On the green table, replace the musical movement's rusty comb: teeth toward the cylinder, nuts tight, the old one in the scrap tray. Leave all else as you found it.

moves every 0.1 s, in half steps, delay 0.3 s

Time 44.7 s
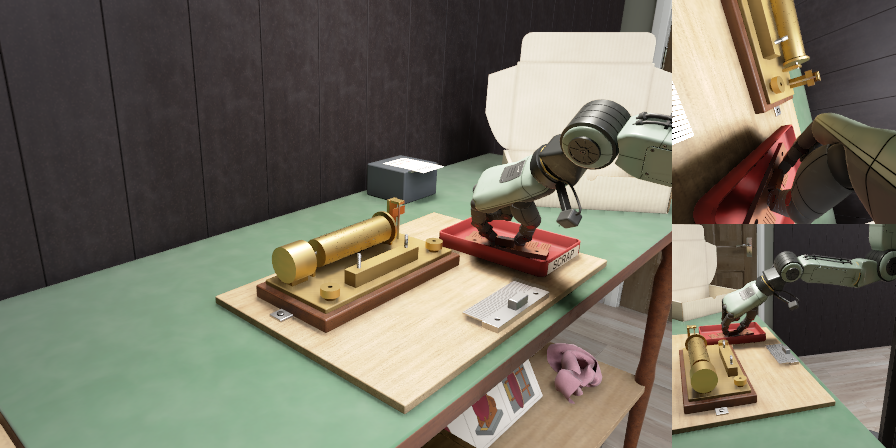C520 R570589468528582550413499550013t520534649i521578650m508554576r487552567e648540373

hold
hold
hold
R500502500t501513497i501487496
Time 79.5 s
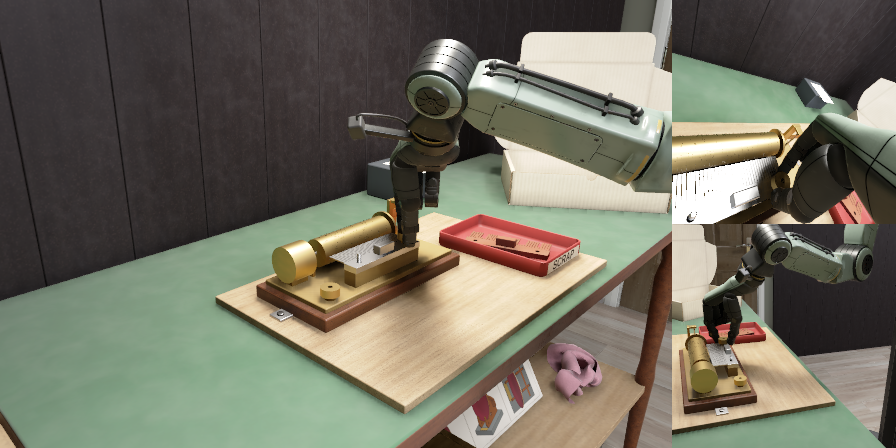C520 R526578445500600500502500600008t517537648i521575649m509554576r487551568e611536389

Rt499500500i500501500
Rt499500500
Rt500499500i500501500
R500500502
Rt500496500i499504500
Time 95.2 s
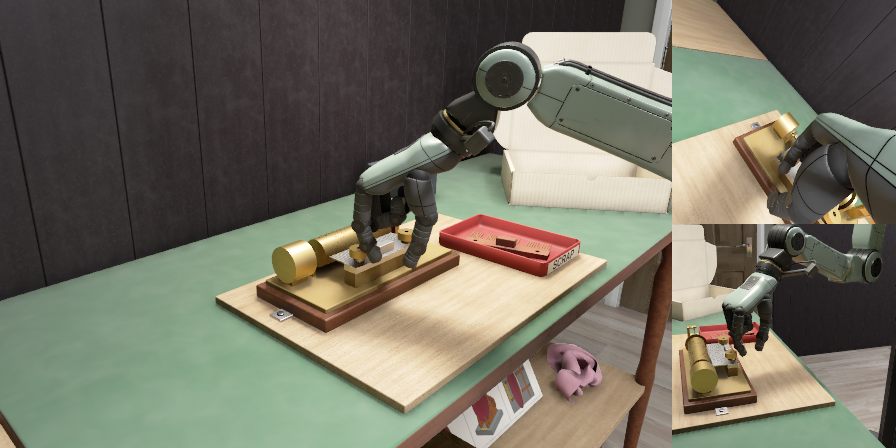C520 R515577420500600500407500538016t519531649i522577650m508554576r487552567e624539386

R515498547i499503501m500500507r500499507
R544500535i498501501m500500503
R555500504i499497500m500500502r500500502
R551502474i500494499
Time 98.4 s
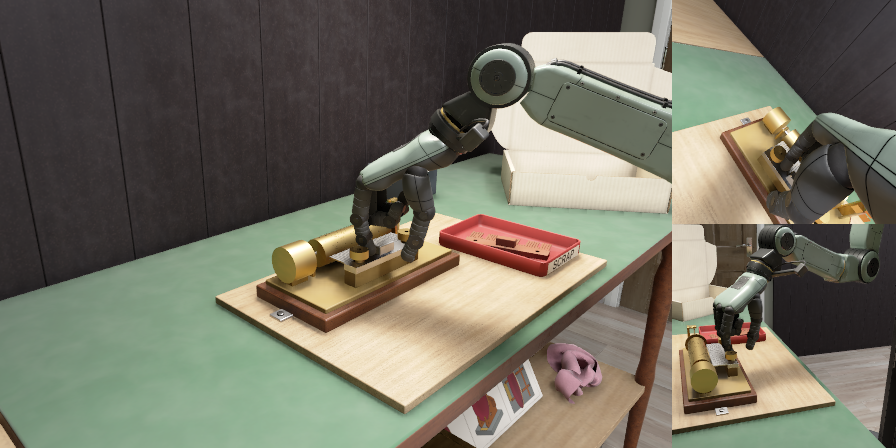C520 R519577424500600500407500538016t520532649i520581650m508552589r487549579e627540386

R455500529
R477498549
R501496546
R516494534i499501500
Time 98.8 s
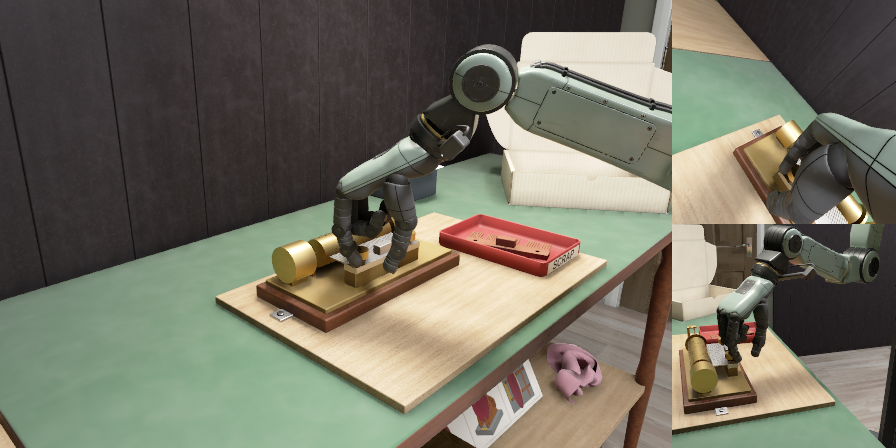C520 R510578422501600500407501537015t520532649i521579650m508552589r487549579e619538388

R501496524
R477498513
R468500485i500499500
R475502461
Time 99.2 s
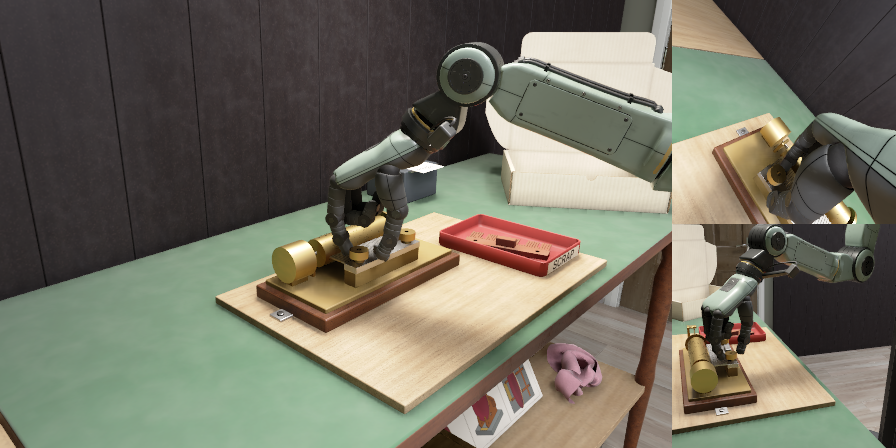C520 R510577430500600499407500537016t520532649i520582650m508552589r487549579e617537390

R501500458
R525500475
R532500513
R523500542
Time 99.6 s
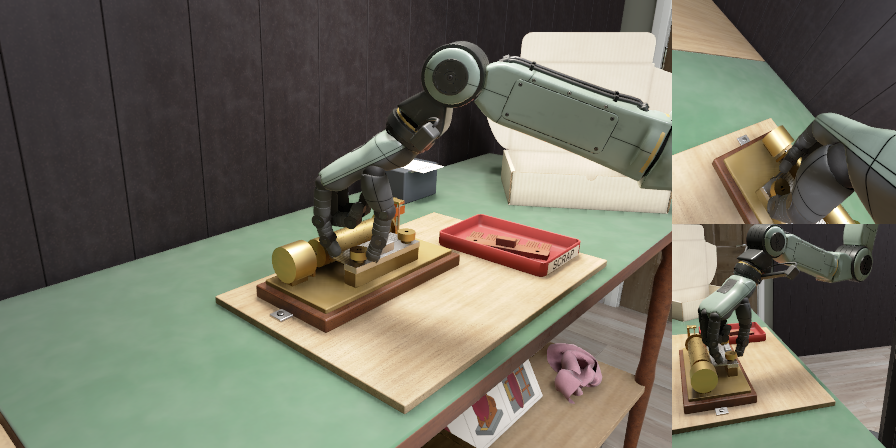C520 R506577425500600500407500537017t519530649i520581650m508552589r487549579e615537389

R499502542
R476502523i500496499
R468498487
R477500458
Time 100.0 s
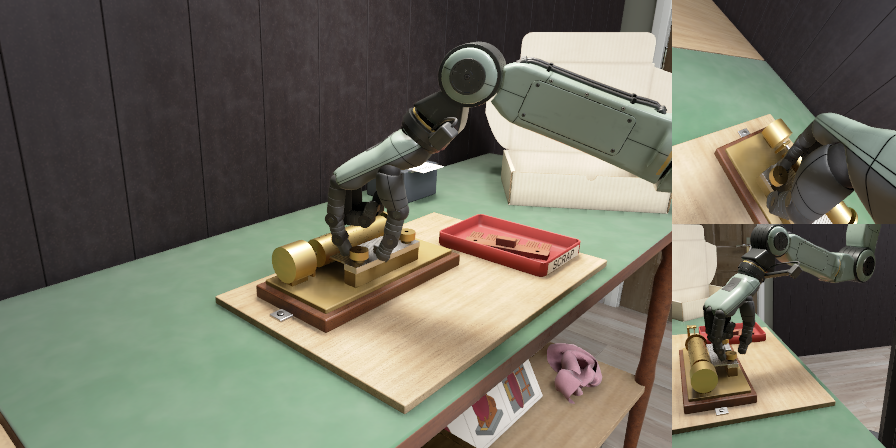C520 R510577429500600500407500537017t519531649i520583650m508552589r487549579e618538389

R501500458
R524500477t504505499
R532500513t501502500
R525500541
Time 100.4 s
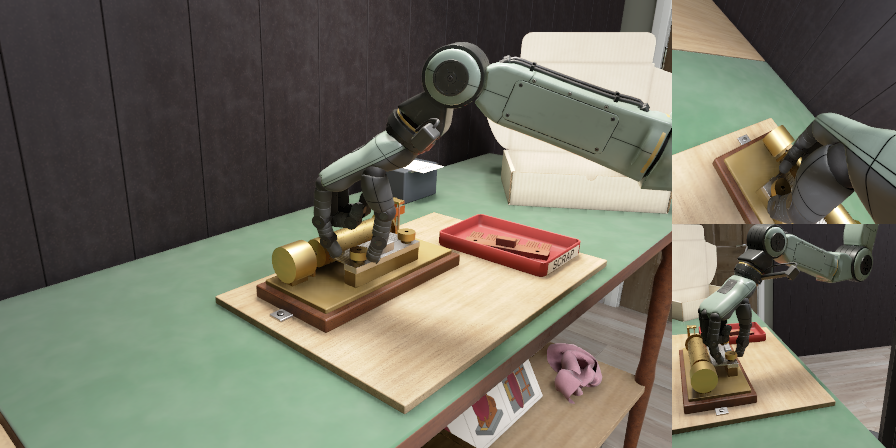C520 R506577425500600500407500537017t519530649i520580650m508552589r487549579e615537389

R499500542t500499500
R476502523
R468500485i500499500
R477500458
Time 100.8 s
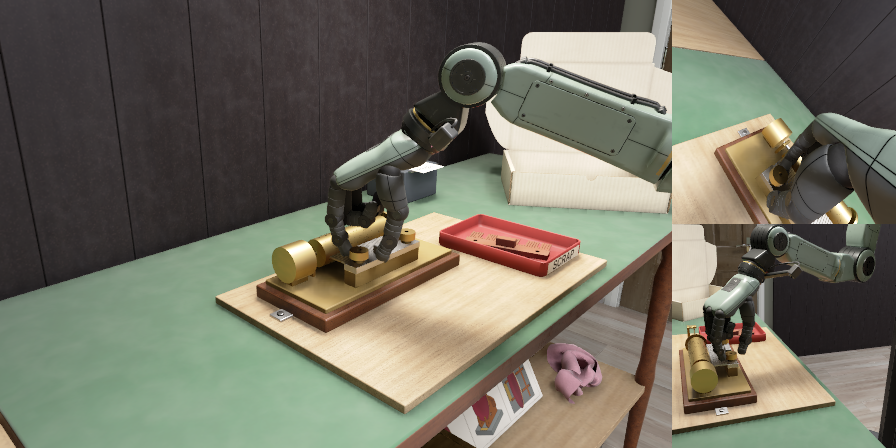C520 R510577430500600499407500537015t520532649i520581650m508552589r487549579e617537390

R501498458t503502500
R524500477t504505500
R532500515t501502500
R525500541
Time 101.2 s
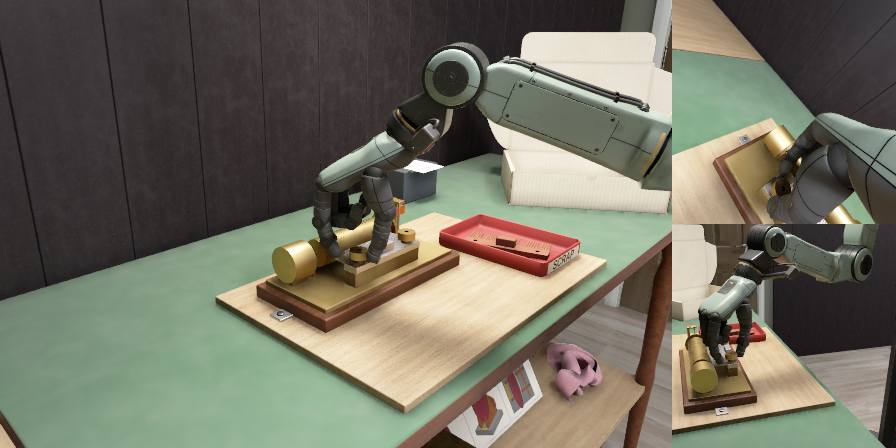C520 R506577424500600500407500537017t519530649i520581650m508552589r487549579e615537389

R499500542
R476502521
R468500485
R477500458
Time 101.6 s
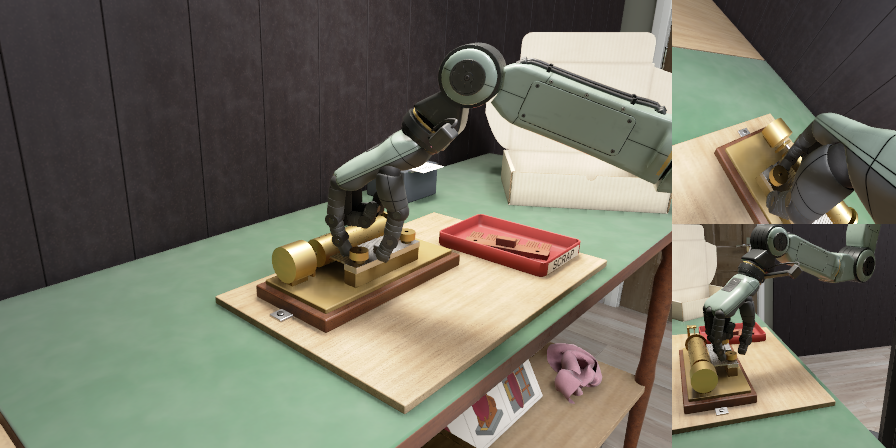C520 R510577429500600500407500537016t520532649i520583650m508552589r487549579e618538389

R501498458
R524500477
R532502515
R523500542
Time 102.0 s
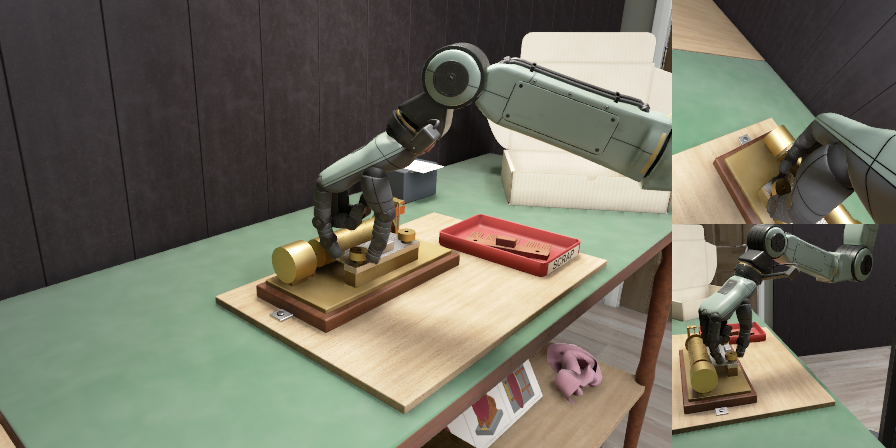C520 R506577424500600500407500537017t519530649i520581650m508552589r487549579e615537389

R499500542
R476500523
R468500485
R475500459
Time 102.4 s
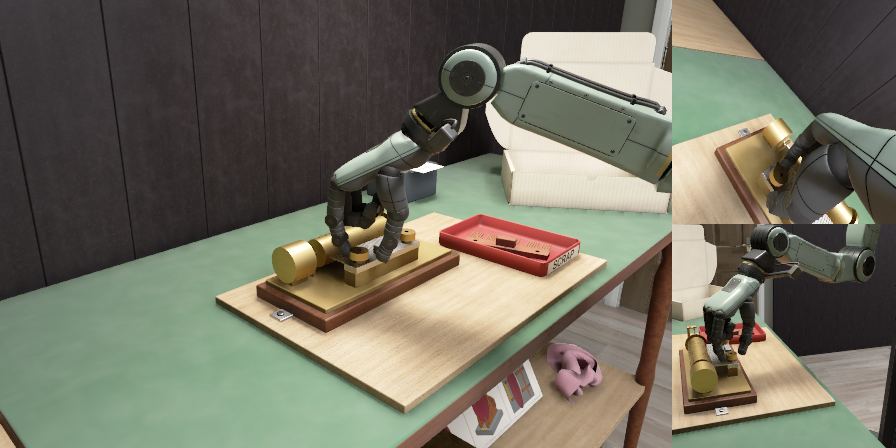C520 R510577430500600500407500537016t520531649i520581650m508552589r487549579e617538390

R486498463
R492500485
Rt502504499
Rt501502500
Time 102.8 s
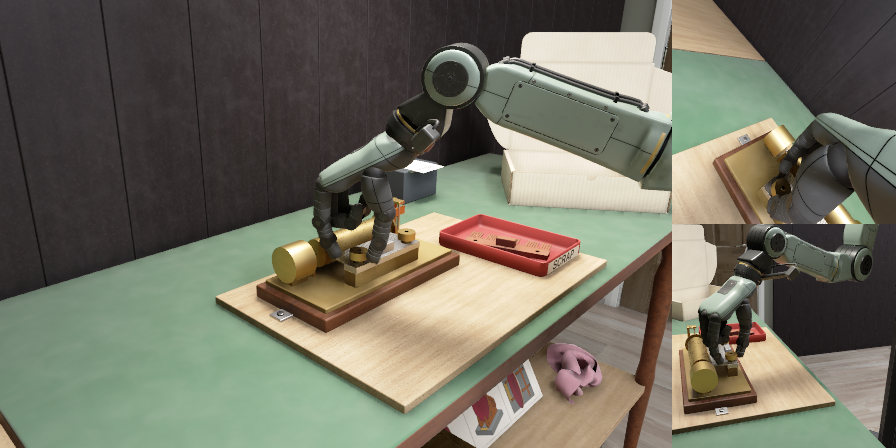C520 R505577425500600500407500537018t519529649i520581650m508552589r487549579e614537390

R504498500
R517498494
R529500493t499501500
R532500517t499500500
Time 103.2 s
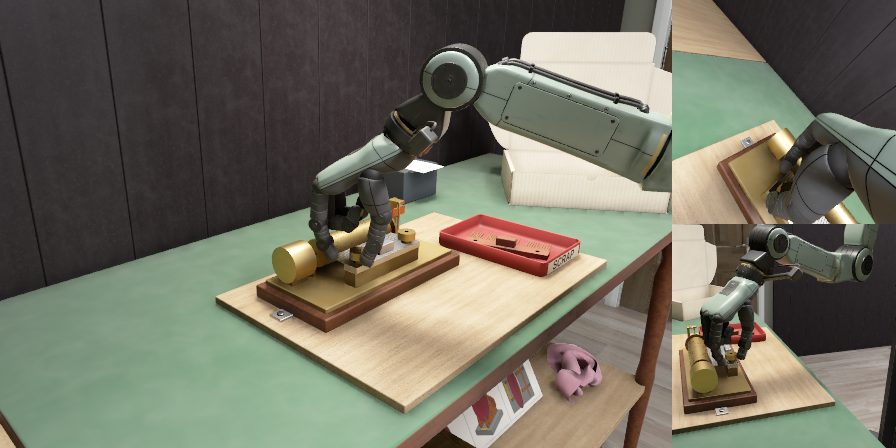C520 R505577425500600500407500537016t520531649i520581650m508552589r487549579e614537390

R523500542t499499500
R499502540
R476502521
R468498487
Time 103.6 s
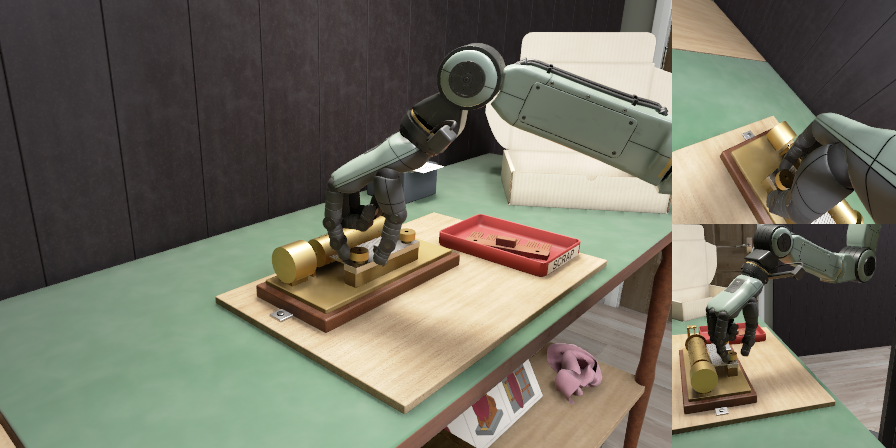C520 R510577428500600500407500537017t520532649i520584650m508552589r487549579e618538389

R477500458
R501500458
R524498477t505505499
R532500515t502502500
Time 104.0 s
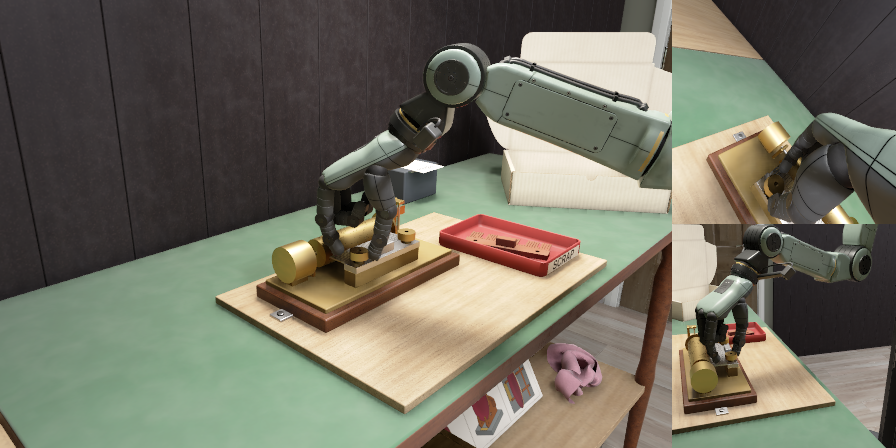C520 R505577427500600500407501537020t516527649i520581650m508552589r487549579e614537390

R525502541t500501500
R499502542t499500500
R476502521
R468498485
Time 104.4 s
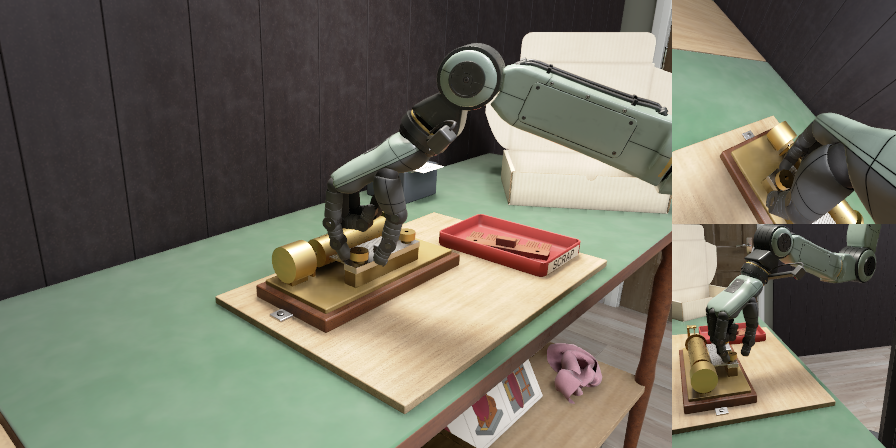C520 R510577428500600500407500537017t520532649i520584650m508552589r487549579e618538389

R477500458
R501498458
R523498475t506504500
R532500513
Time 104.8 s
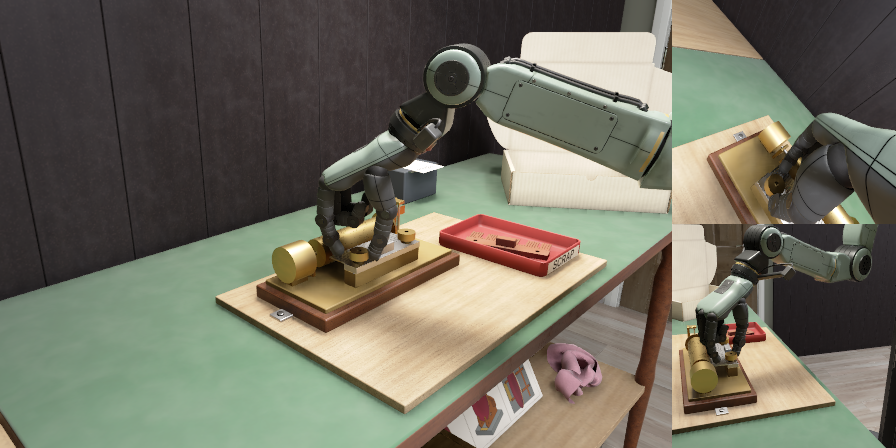C520 R506577428500600500407501537019t515528649i520581650m508552589r487549579e614537391

R523502542t501500500
R499502544
R479502525t499500500
R470498487
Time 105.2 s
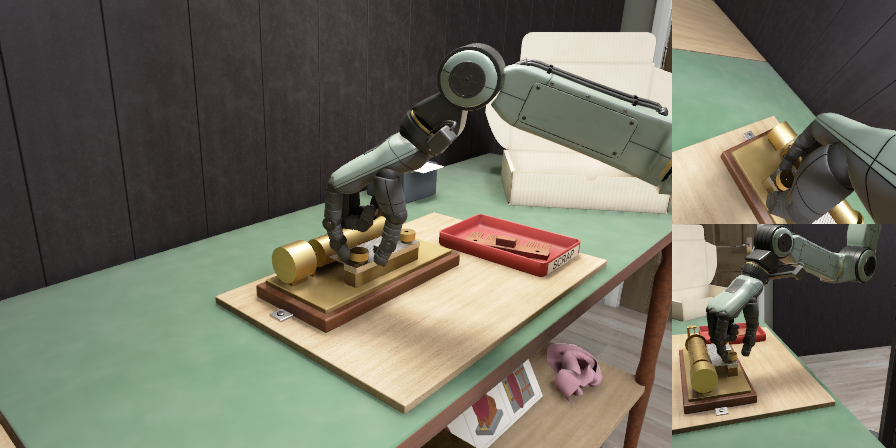C520 R510577427500600500407500537017t520532649i521584650m508552589r487549579e618538389

R477500458
R499500458t503502500
R524498477t505504500
R532500515
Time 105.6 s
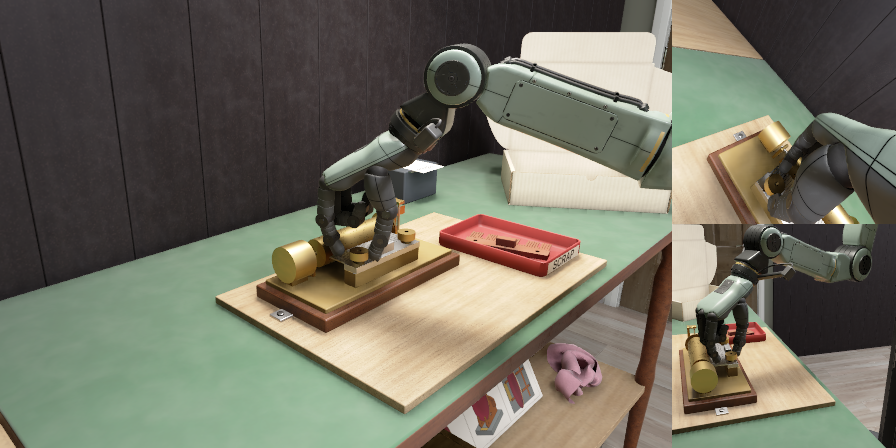C520 R506578427500600500407501537019t515528649i520581650m508552589r487549579e614537390

R523500542t500501500
R501502542
R478502523
R468500485
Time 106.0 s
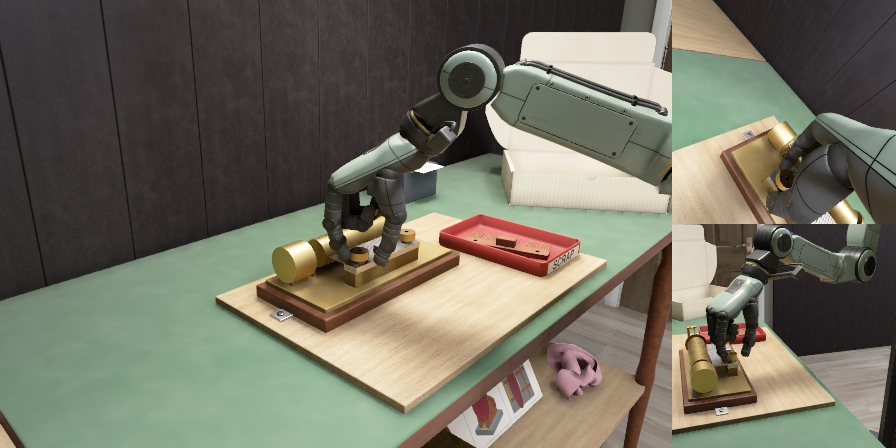C520 R510577428500600500407500537017t520532649i521584650m508552589r487549579e618538389

R477500458
R501500458
R522498477t505504499
R530500515t502502499
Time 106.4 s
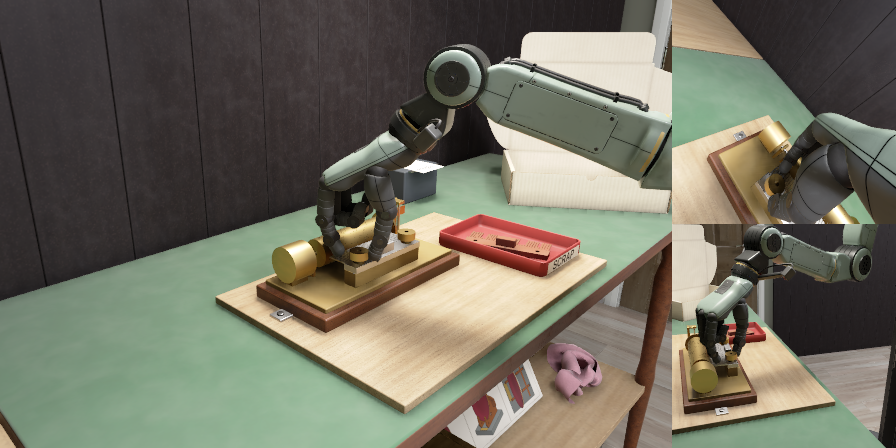C520 R506578428500600500407500537019t516528649i520581650m508552589r487549579e614537391

R523500542
R501502542t499499500
R478502523
R470500487
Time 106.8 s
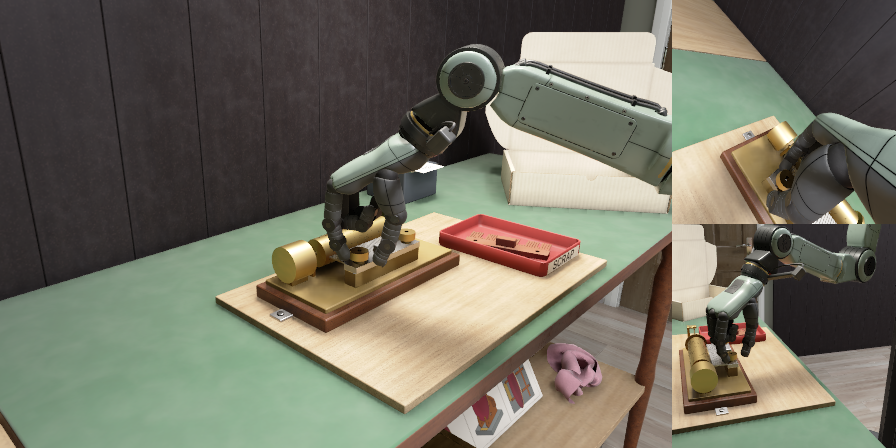C520 R510577428500600500407500537016t520532648i521584650m508552589r487549579e618538389

R477500458
R499500458
R522500477t504505500
R532500515t502502500
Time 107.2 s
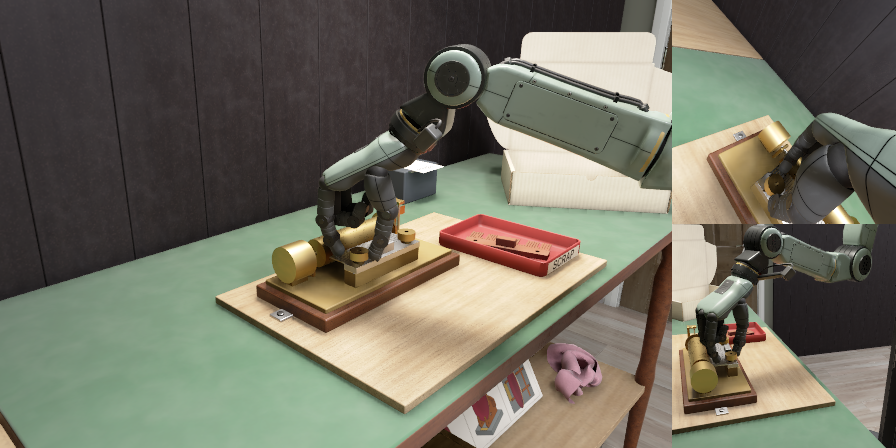C520 R506578427500600500407500537019t516528649i520580650m508552589r487549579e614537390

R527500539t501501500
R506502532
R489502509
R485500492i499498500
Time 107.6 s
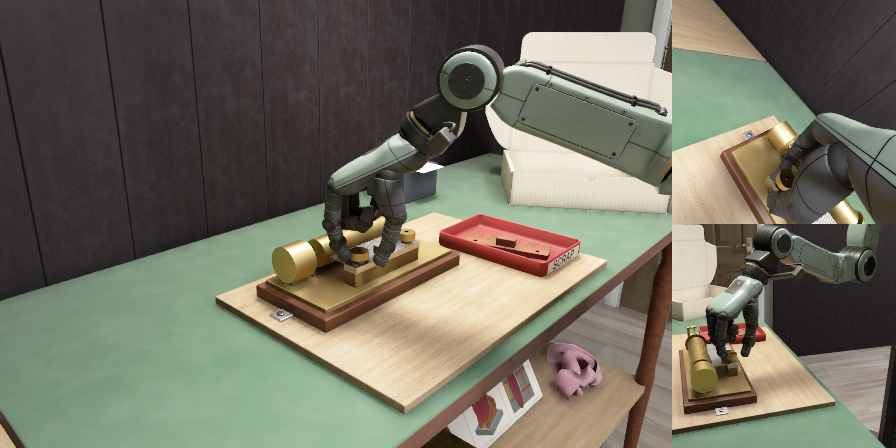C520 R510577426500600500407500537017t520532649i521584650m508552589r487549579e618538389

R490500487
hold
R500502498
hold
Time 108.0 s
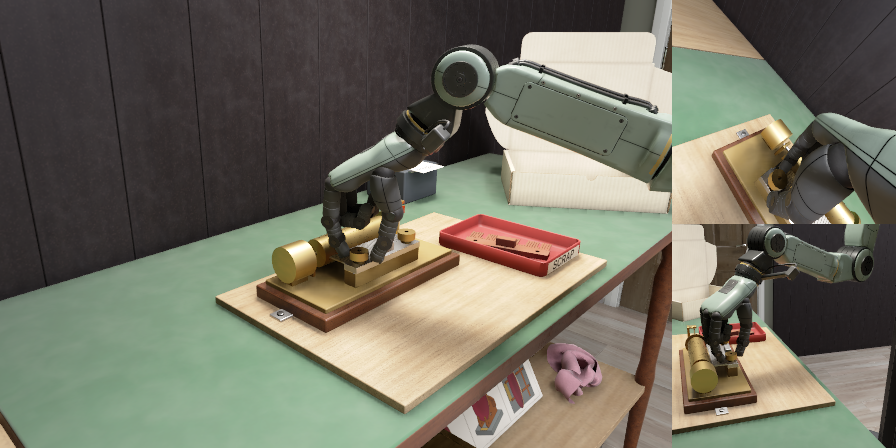C520 R508578427500600500407500537015t520532648i520580650m508552589r487549579e616537390

hold
R502500484
R507498475
R514498502
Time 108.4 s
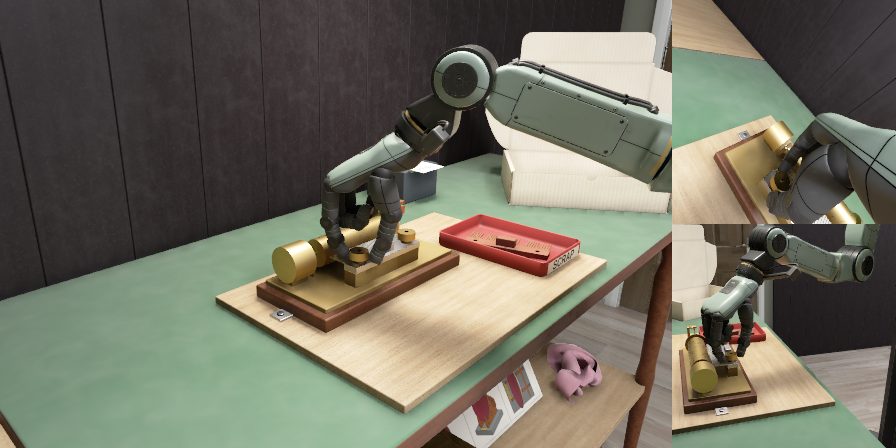C520 R508578427500600500407500537015t520532648i520580650m508552589r487549579e616537390

R518500536i500499499
R501500540
R479500525i500496499
R469500489
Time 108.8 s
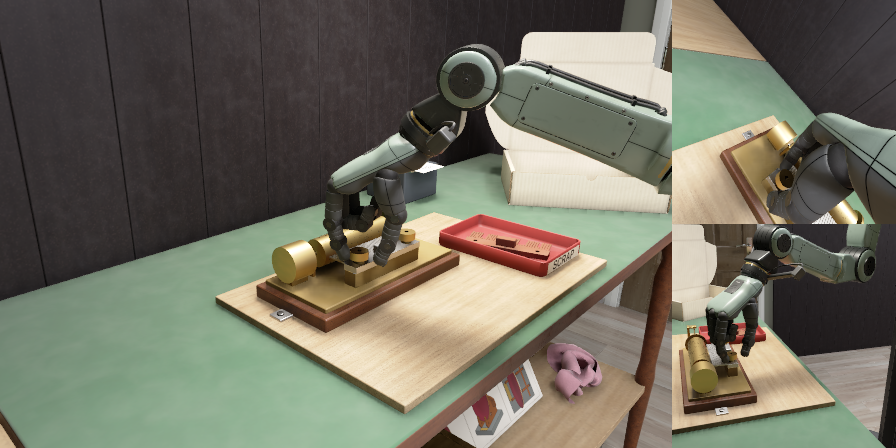C520 R510577427500600500407500537017t520532648i520584651m508552589r487549579e618538389

R475500461
R499498458i500500501
R523498475
R532500513
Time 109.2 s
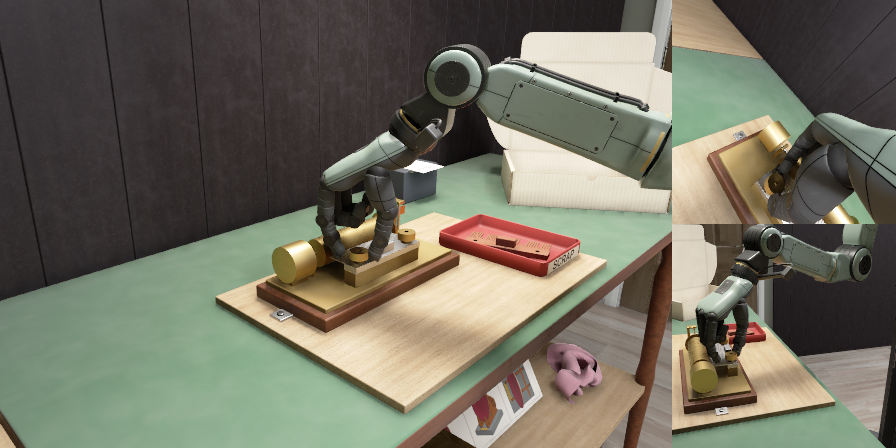C520 R506578427500600500407501537019t516528649i520580650m508552589r487549579e614537390

R523500542
R501502544
R479502525i500496498
R468500487
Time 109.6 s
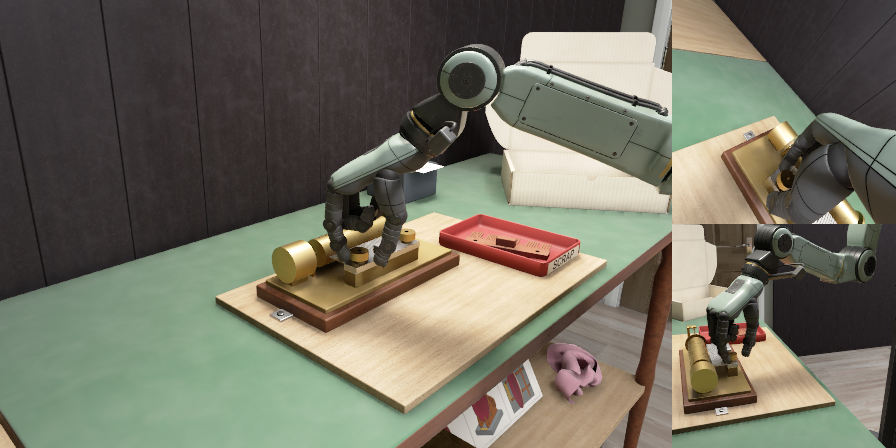C520 R510577427500600500407500537017t520532649i521584651m508552589r487549579e618538389

R475500459
R499498458i500501500
R524498477i499501501
R532500513
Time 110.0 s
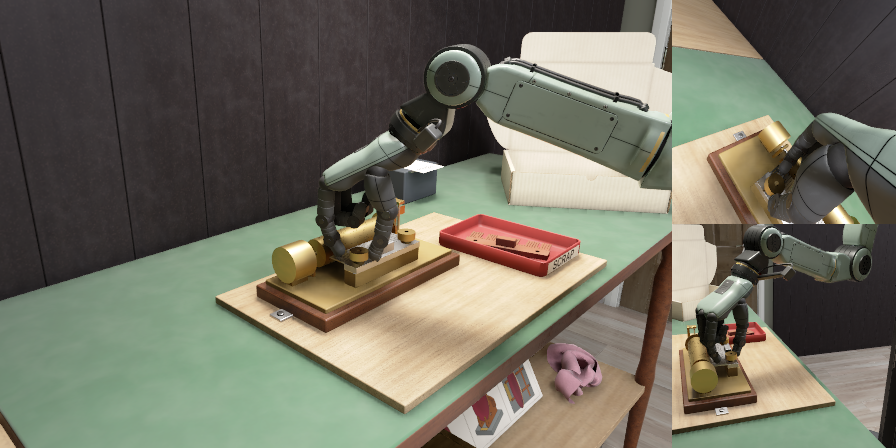C520 R506578427501600500407501537019t516528649i521580649m508552589r487549579e614537390

R525500541
R501502544
R476502523i500496499
R468500485
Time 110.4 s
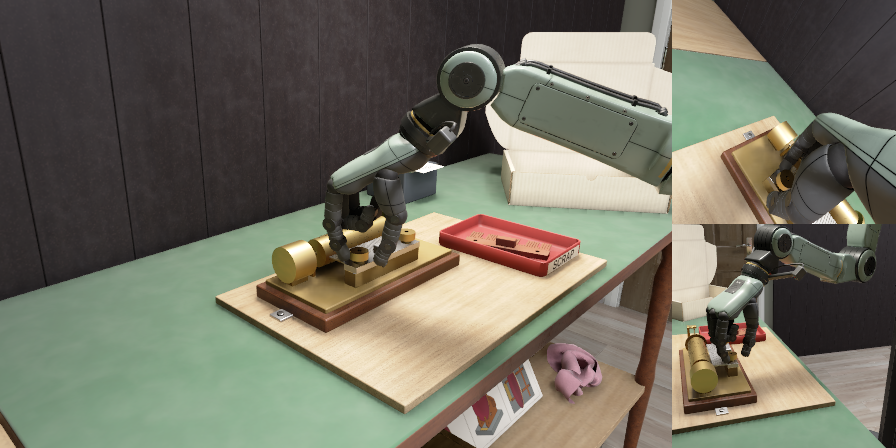C520 R510577427500600500407500537017t520532649i520584651m508552589r487549579e618538389

R477500458
R501498458
R522498477t504504500
R532500515
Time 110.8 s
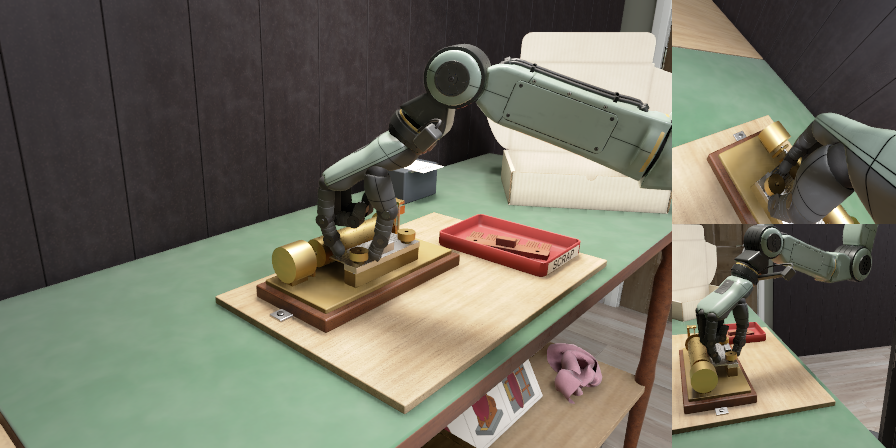C520 R506578427500600500407501537019t516528649i520580650m508552589r487549579e614537390

R525500541
R501502544
R477502525t499499500
R468498487
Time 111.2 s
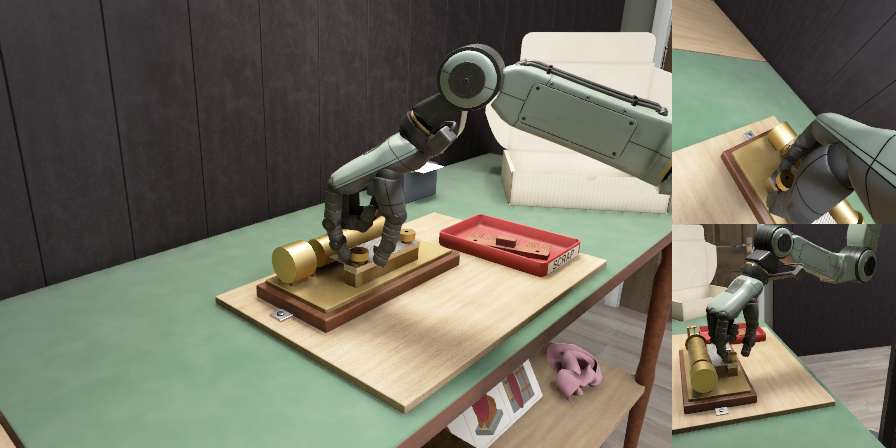C520 R510577427500600500407500537017t520532649i520584650m508552589r487549579e618538389

R477500458
R501498456
R523498475t505505500
R532500515t502502500
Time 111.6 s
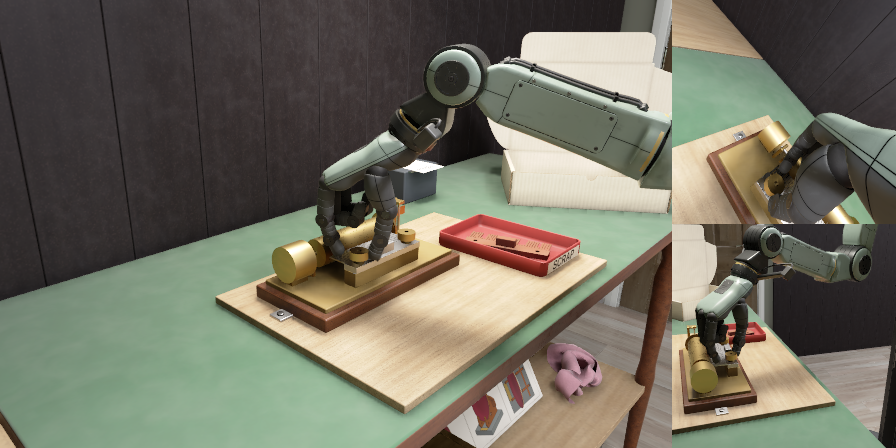C520 R506578427500600500407501537019t515528649i520581650m508552589r487549579e614537390

R523502542
R499502544i499498500
R479502525
R470500487
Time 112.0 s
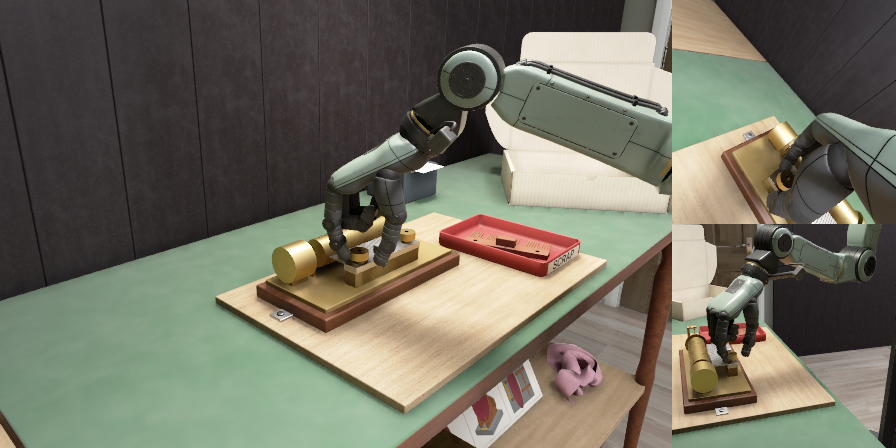C520 R510577427500600500407500537017t520532649i520584650m508552589r487549579e618538389

R477500458
R499500456
R521498475t505504500
R532500515t502502500
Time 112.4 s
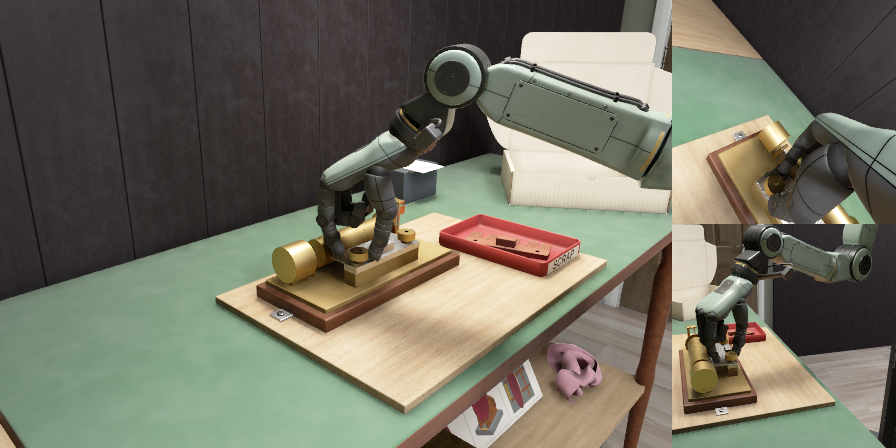C520 R506578427500600500407500537019t516528649i520581650m508552589r487549579e614537390

R525500541t500501500
R501500544
R479502525t499500500i500496499
R468500487
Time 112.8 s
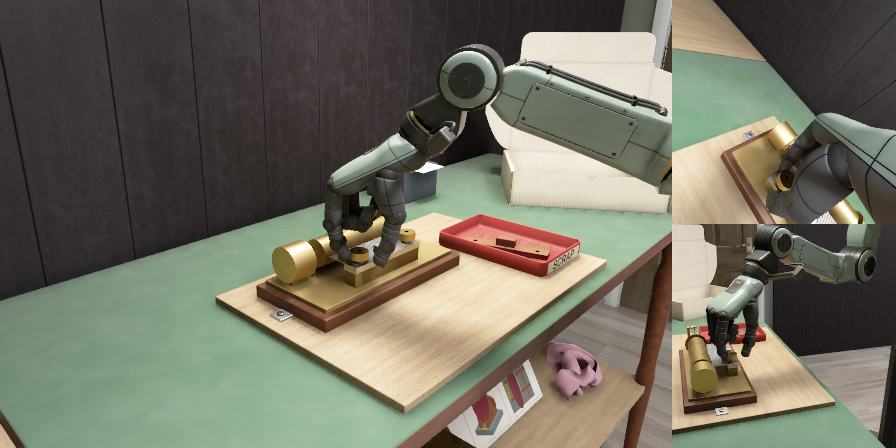C520 R510577427500600500407500537017t520532649i520584651m508552589r487549579e618538389

R473500459i500500499
R484498464i500501500
R492498483t506505499
Rt505505499
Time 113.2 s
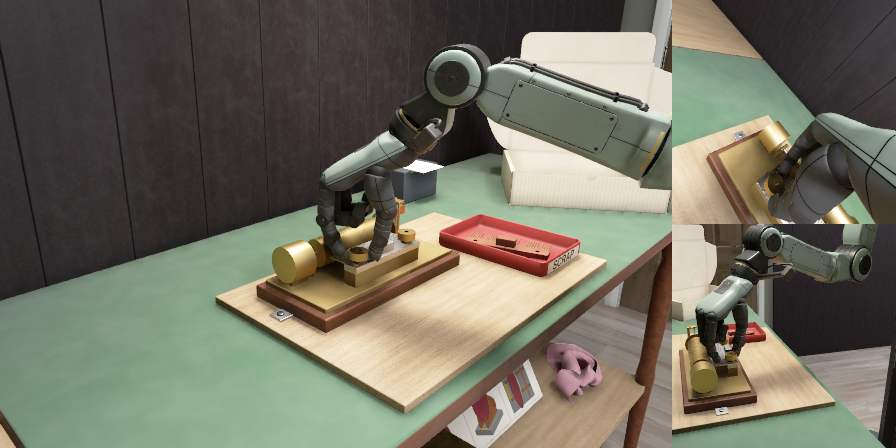C520 R506578429500600500407501537019t514528649i520580650m508552589r487549579e614537391

Rt502502499
R502500500t500501500
R517500494
R531500492
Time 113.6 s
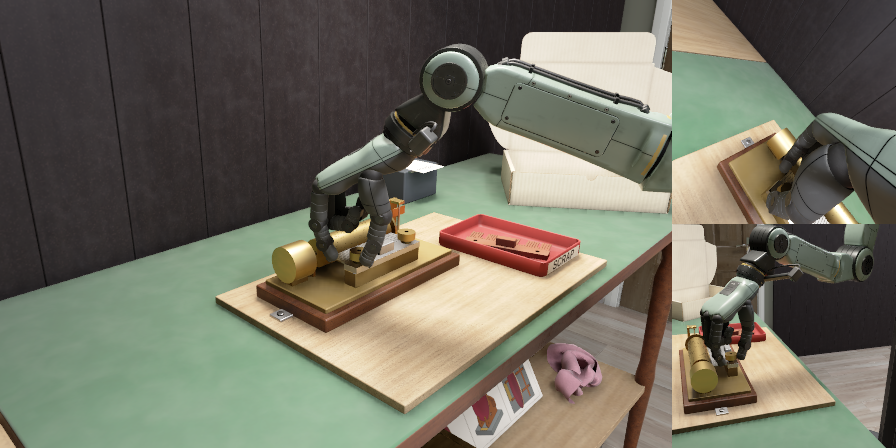C520 R504578425500600500407500537016t521531649i520581650m508552589r487549579e614537390

R532500517t499500500
R523500540t499499500
R499500542
R477502525i500496499
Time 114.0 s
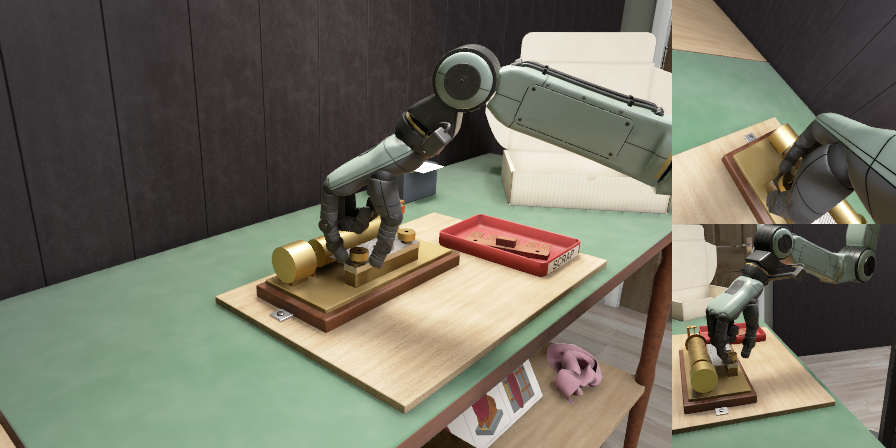C520 R509577425500600500407500537016t520532649i521583650m508552589r487549579e618538389

R468500487i500498500
R477500458i500499500
R501498456
R523498475t507505500
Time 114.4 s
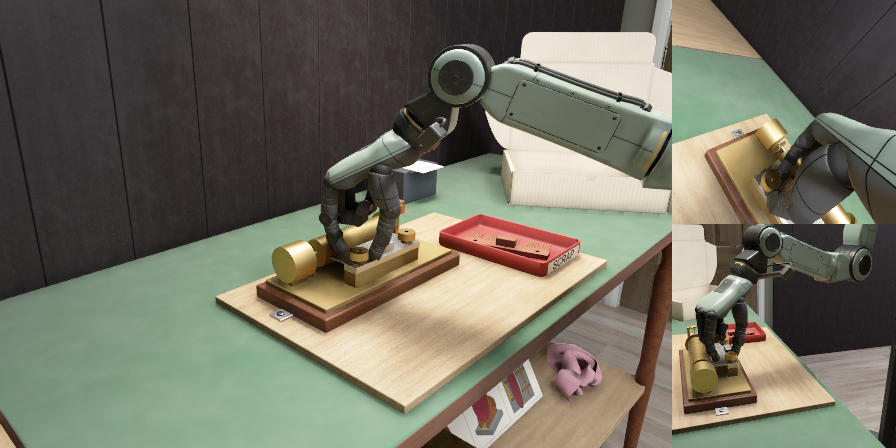C520 R506578430500600500407500537018t516529649i520581650m508552589r487549579e614537391

R532500513t503503500
R525500541t501501500
R501502544t499500500
R477502525
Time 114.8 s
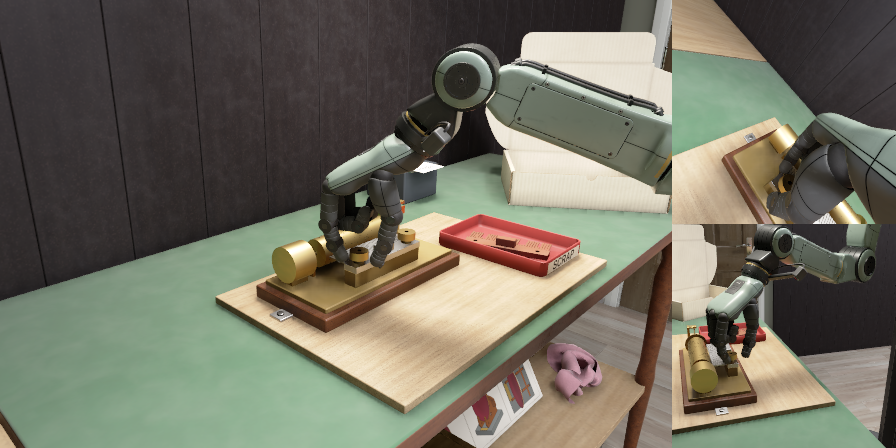C520 R509577425500600500407500537016t520532649i521582650m508552589r487549579e618538389

R468498487
R475500461
R494500466
R511498489t506505500
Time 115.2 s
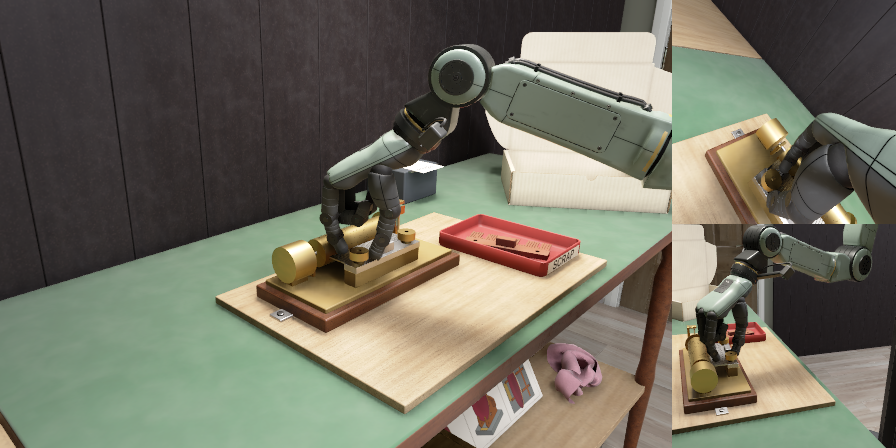C520 R506578430500600500407500537018t516530649i520581650m508552589r487549579e614537391

R515498506t505504499
R512500513t501501500
R505502509
hold
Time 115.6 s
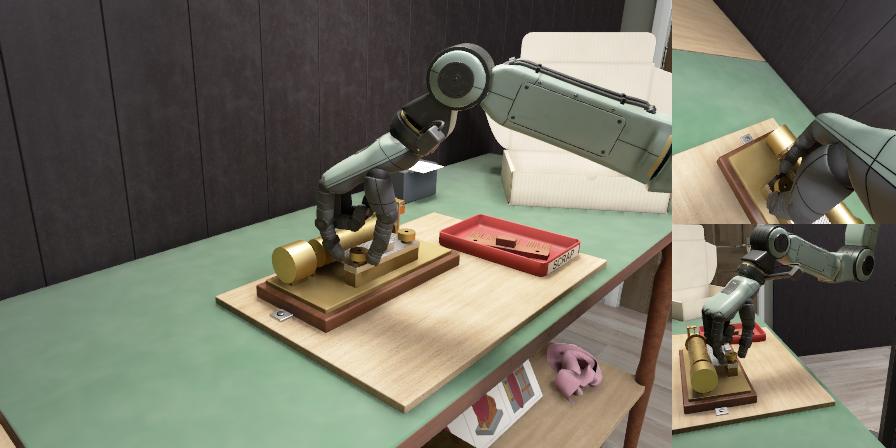C520 R507577426500600500407500537015t520532649i520581650m508552589r487549579e616537390

hold
hold
Rt499502500i500499500
Rt499505500i500495500
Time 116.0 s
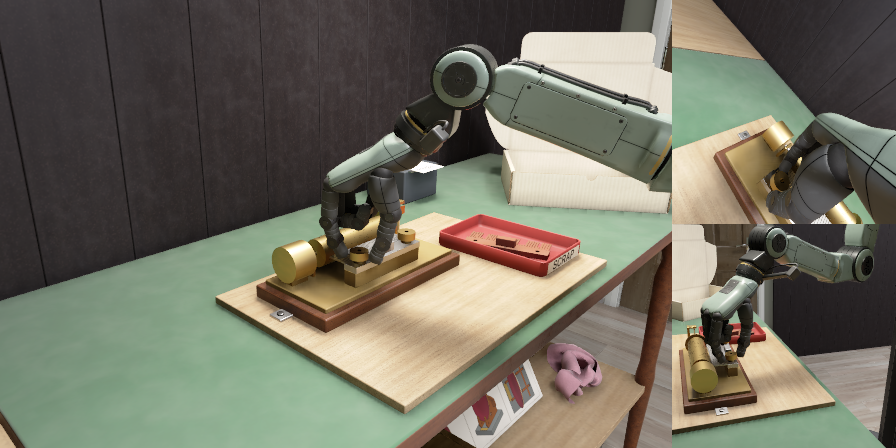C520 R508578427500600500407500537015t520532649i520581650m508552589r487549579e616537390

Rt499505500
Rt500505500i500495500
Rt500500499i500495500
R502500500t501506499i501495499
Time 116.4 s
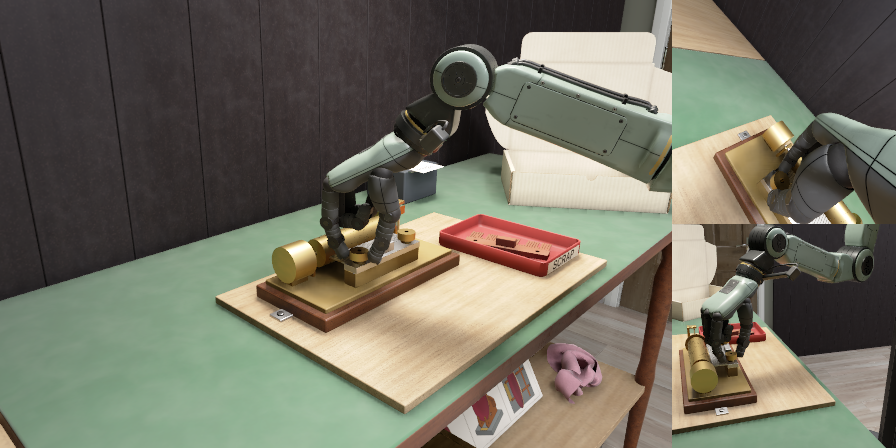C520 R508578427500600500407500537011t519535649i521577650m508552589r487549579e616537390

Rt501516496i502486496m500500497r500500497
Rt503525492i504478492m500500496
R500500500500504500500t503526491i504476491r500500496
R500500500500526500500t503526491i505474490m500500496r500500497
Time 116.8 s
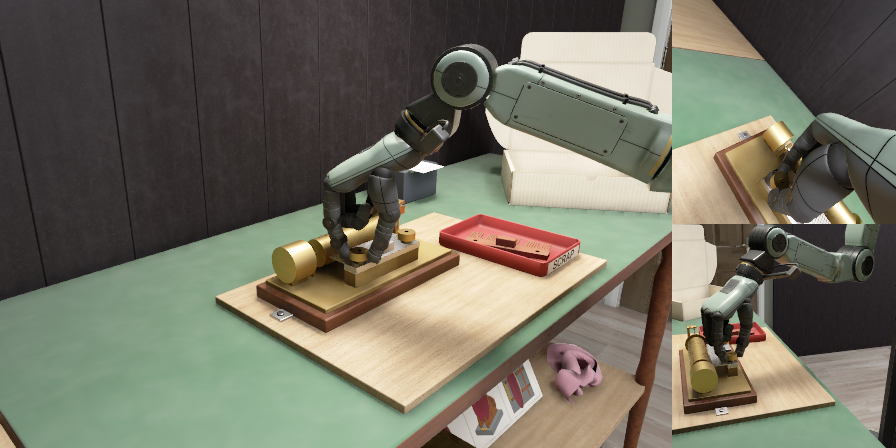C520 R508577427500600500407500537008t519537649i521576650m508552588r487549579e616537390

R500498500500550500500m500500496r500500497
R500498500500562500500m500500496r500500497
R500500500500564500500t506526491m500500496r500501497
R500498500502566498500
